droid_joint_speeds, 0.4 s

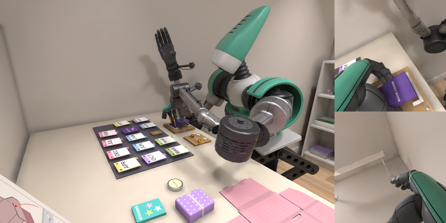R joints 46 13 1 137 88 -17 2, 450 -113 394, 27 88 39, 20 -45 87, 96, tips 15 -12 123, 21 106 124, 4 106 125, -13 107 122, -28 104 102. L joints 104 43 -75 124 96 -60 16, 408 -41 30, -24 -12 -96, -36 93 -3, 56, tips 14 -11 124, 22 -82 125, 3 -82 126, -15 -127 113, -32 -111 98. Torso joints 83. Base. Camera 578 820 362, -13 -94 -31, -99 14 -1

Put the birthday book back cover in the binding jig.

[0.00, 0.00, 0.00, 0.00, 0.00, 0.00, 0.00, 0.00, 0.000, 0.000, 0.000, 0.000, 0.000, 0.000, 0.000, 0.000, 0.000, 0.000, 0.000, 0.000, 0.000, 0.000, 0.000, 0.02, 0.00, -0.02, 0.03, -0.08, 0.00, 0.03, 0.46, 0.000, 0.000, 0.000, 0.000, 0.000, 0.000, 0.000, 0.000, 0.000, 0.000, 0.000, 0.000, 0.000, 0.000, 0.000, 0.000, 0.000, 0.000, 0.000]
